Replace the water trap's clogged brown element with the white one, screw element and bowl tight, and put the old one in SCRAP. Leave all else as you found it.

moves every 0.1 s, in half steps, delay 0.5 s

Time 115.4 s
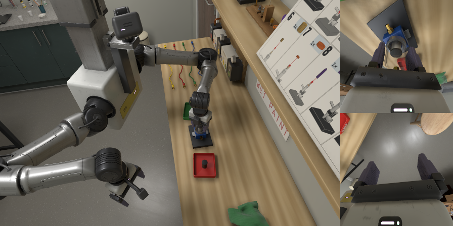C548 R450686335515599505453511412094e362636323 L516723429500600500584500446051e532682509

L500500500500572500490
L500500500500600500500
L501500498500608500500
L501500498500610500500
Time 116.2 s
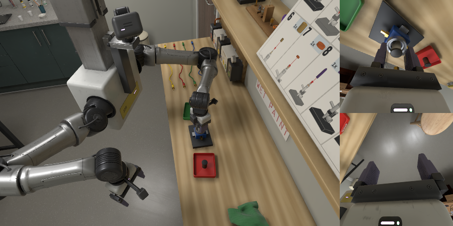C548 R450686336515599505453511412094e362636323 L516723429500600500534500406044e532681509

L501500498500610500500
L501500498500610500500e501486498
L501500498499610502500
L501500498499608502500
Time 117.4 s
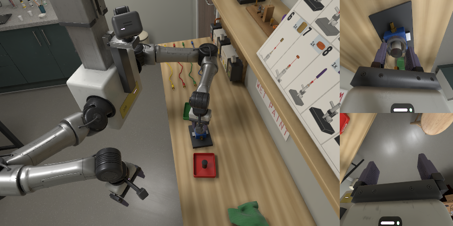C548 R450686336515599505453511412094e362636323 L516723429500600500410501543044e532676509

L500500500500610500500
L500500500502610501500
L500500500500610500500
L500500500500610500500e501486498
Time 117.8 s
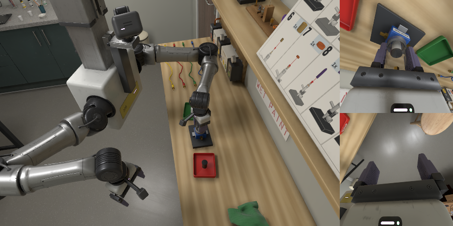C548 R450686336515599505453511412094e362636323 L516724429500600500479500598044e533675509

L500500500500610500500
L500500500500608500500
L500500500500608500500
L500500500500582500500
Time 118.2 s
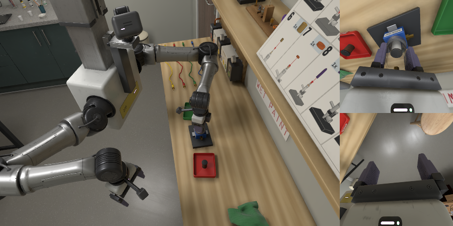C548 R450686335515599505453511412094e362636323 L516724429500600500558500582044e533674509

L500500500500538500500
hold
hold
L500500500500498500510
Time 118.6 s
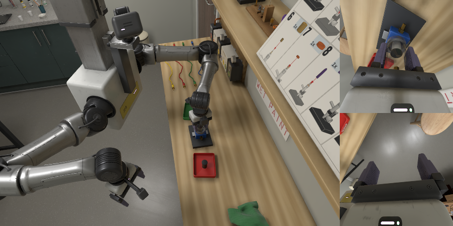C548 R450686335515599505453511412094e362636323 L516724429500600500599500514044e533672509

L500500500500498500507
hold
hold
hold
hold
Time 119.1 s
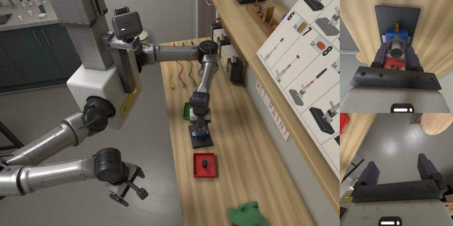C548 R450686335515599505453511412094e362636323 L516724429500600500600500497044e533672509

L500500500500490500500
L500500500500450500500
L500500500501412498500
L500500500501394498500
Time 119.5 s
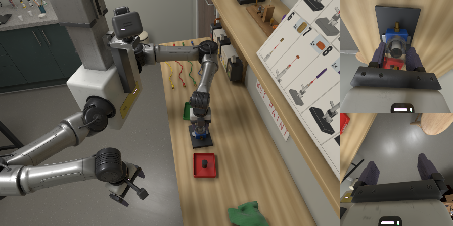C548 R450686335515599505453511412094e362636323 L516724429500600500600500498051e533672509

L500500500500392500500
L500500500499392502500
L500500500500390500500
L500500500500390500500e500500500
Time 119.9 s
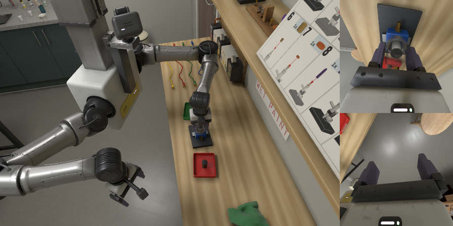C548 R450686335515599505453511412094e362636323 L516724429500600500597500523051e533672509

L500500500500390500500
L500500500500390500500
L500500500500390500500
L500500500500392500500
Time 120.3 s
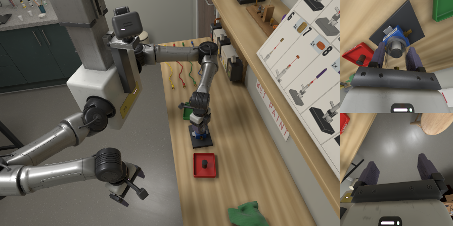C548 R450686335515599505453511412094e362636323 L516724429500600500551500586051e533674509

L500500500500392500500
L500500500500392500500
L500500500500390500500
L500500500501390498500
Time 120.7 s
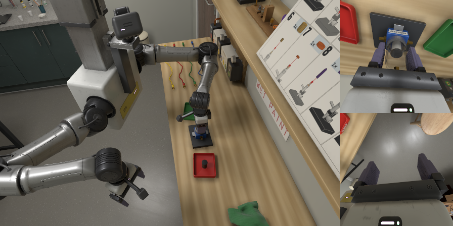C548 R450686335515599505453511412094e362636323 L516724429500600500471500596051e533675509

L500500500501390498500e500502500
L500500500500392500500
L500500500500392500500
L500500500500390500500
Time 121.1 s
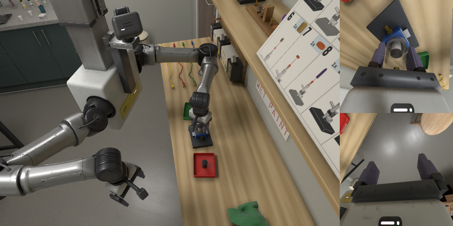C548 R450686335515599505453511412094e362636323 L516724429500600500410500544051e532677509

L501500498500390500500
L500500500500392500500
L500500500500390500500e500502500
L500500500500390500500
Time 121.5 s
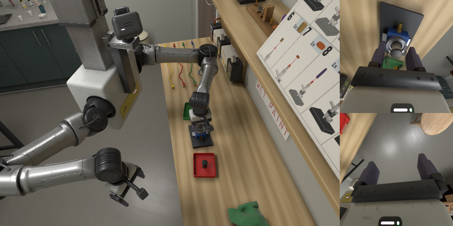C548 R450686335515599505453511412094e362636323 L516724429500600500406500465051e532678509

L500500500500390500500
L500502500500392500500
L500500500500392500500
L500500500500390500500
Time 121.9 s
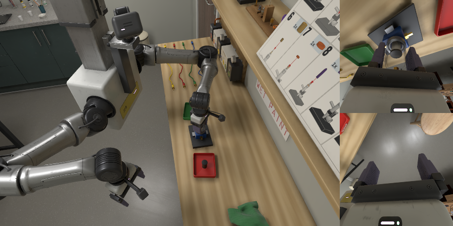C548 R450686335515599505453511412094e362636323 L516724429500600500453500412051e532679509

L500500500500400500500
L500500500500440500500
hold
L500500500
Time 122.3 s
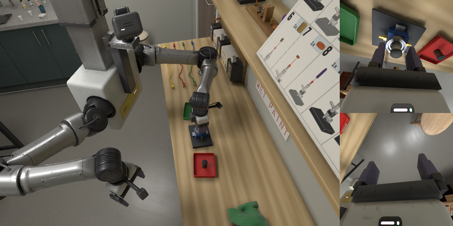C548 R450686335515599505453511412094e362636323 L516724429500600500542500409051e532682509

L500500500500500500460
L500500500500500500460
L500500500500502500460
hold
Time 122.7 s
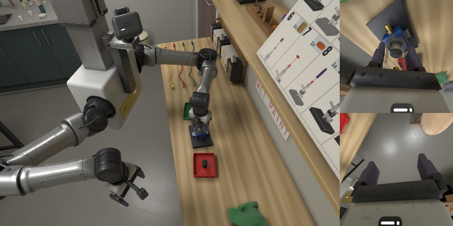C548 R450686335515599505453511412094e362636323 L516724429500600500584500446051e532683509

hold
L501500498500498500460
L501500498500510500490
L500500500500550500490
L500500500500588500490
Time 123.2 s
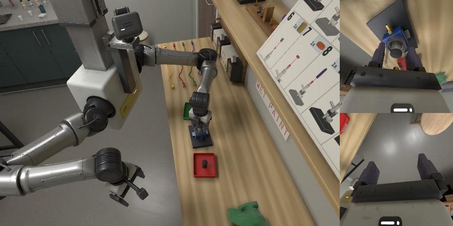C548 R450686335515599505453511412094e362636323 L516724429500600500584500446044e532683509

L500500500500606500500
L501500498500610500500
L501500498500610500500
L501500498500610500500e502486501
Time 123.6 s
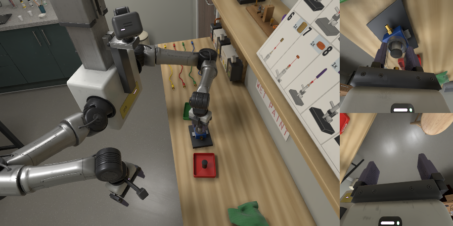C548 R450686336515599505453511412094e362636323 L516724429500600500575500434044e532683509

L500500500500608500500
L500500500500608500500
L501500498500610500500
L501500498500610500500
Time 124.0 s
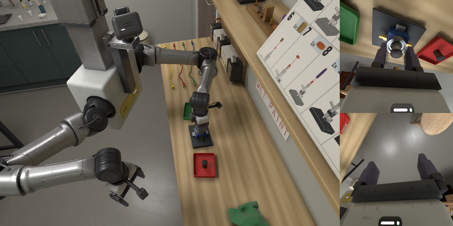C548 R450686336515599505453511412094e362636323 L516724429500600500514500401044e532681509

L501500498500610500500
L501500498500610500500
L501500498500610500500
L501500498500610500500
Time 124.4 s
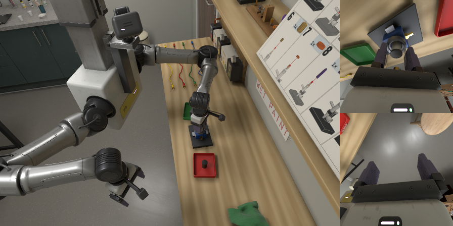C548 R450686335515599505453511412094e362636323 L516724429500600500438500422044e532679509

L501500498500608500500e502484501
L501500498500608500500
L501500498500610500500
L501500498500610500500
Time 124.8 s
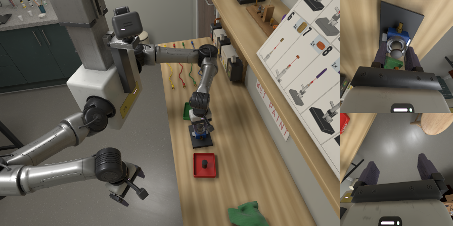C548 R450686336515599505453511412094e362636323 L516724429500600500400500503044e532677509

L501500498500610500500
L501500498500610500500
L501500498500610500500
L501500498500610500500
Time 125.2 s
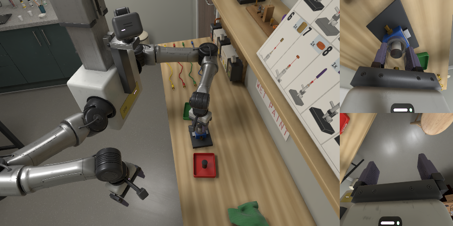C548 R450686336515599505453511412094e362636323 L516724429500600500426500568044e533675509

L500500500500608500500
L501500498500608500500
L501500498500608500500
L501500498500610500500
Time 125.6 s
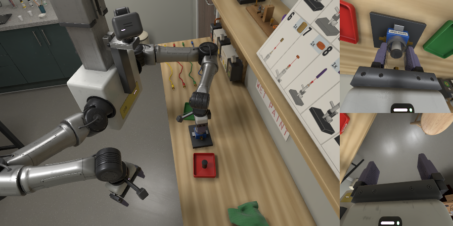C548 R450686336515599505453511412094e362636323 L516724429500600500510500599044e533674509

L501500498500610500500e501486498
L500500500500600500500
L500500500500560500500
hold
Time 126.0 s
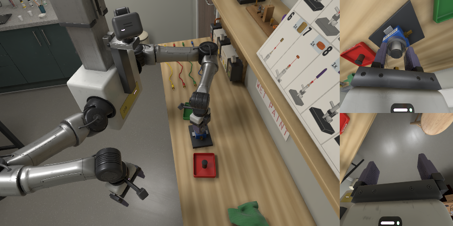C548 R450686336515599505453511412094e362636323 L516724429500600500579500561044e533673509

hold
L501500498500500500510
L501500498500500500508
hold
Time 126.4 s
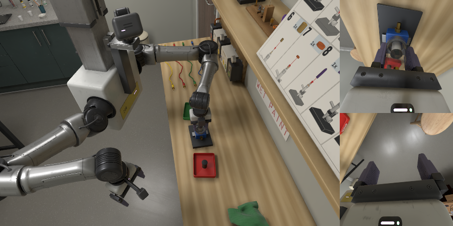C548 R450686335515599505453511412094e362637323 L516724429500600500600500499044e533672509

hold
hold
L499500502500472500500
L499500502500432500500
L500500500500406500500
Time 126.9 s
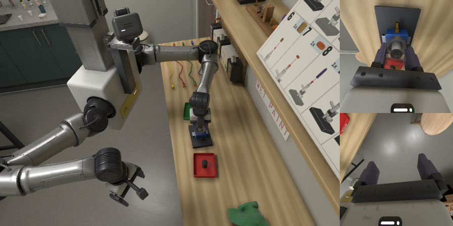C548 R450686336515599505453511412094e362637323 L516724429500600500600500498049e533672509

L500500500500398500500
L500500500500398500500
L500500500500398500500
L500500500500398500500
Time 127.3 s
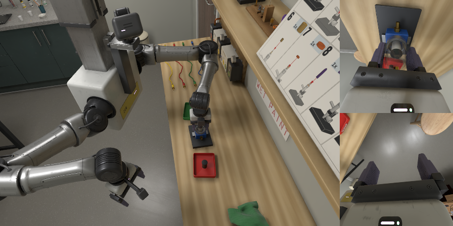C548 R450686335515599505453511412094e362637323 L516724429500600500600500506052e533672509

L500500500500398500500
L500500500500398500500
L500500500500398500500
L500500500500398500500
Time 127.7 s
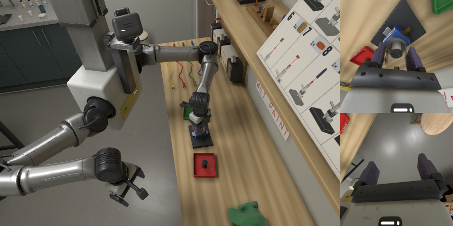C548 R450686335515599505453511412094e362637323 L516724429500600500563500577052e533673509

L500500500500398500500
L500500500500398500500
L500500500500398500500e500498500
L500500500500396500500
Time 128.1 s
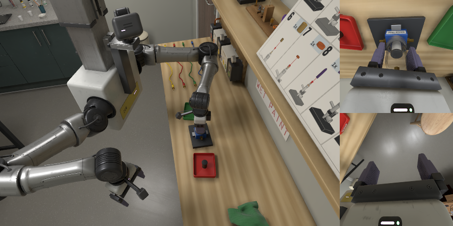C548 R450686335515599505453511412094e362637323 L516724429501600500492500600052e533675509

L500500500500396500500
L500502500500398500500
L500500500498398499500
L500500500500398500500
